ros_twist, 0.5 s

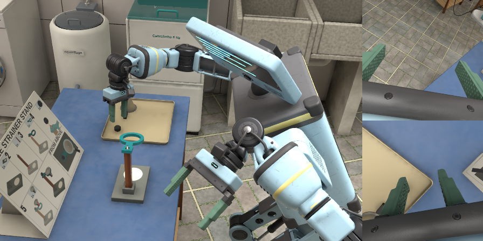R 611 -170 140, 5 14 -99, 61 78 14, 47. L 338 487 391, 62 54 -56, 65 -76 -1, 110. Base. Camera 340 1121 1091, 2 -80 -59, -100 -5 3

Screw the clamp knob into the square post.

right_twist: {linear: {x: 0.039, y: -0.144, z: -0.116}, angular: {x: -0.24, y: 0.03, z: 0.59}}
right_gripper: {position: 0.047}
left_twist: {linear: {x: 0.000, y: 0.000, z: 0.000}, angular: {x: 0.00, y: 0.00, z: 0.00}}
left_gripper: {position: 0.110}
cmd_vel: {linear: {x: 0.000, y: 0.000}, angular: {z: 0.000}}
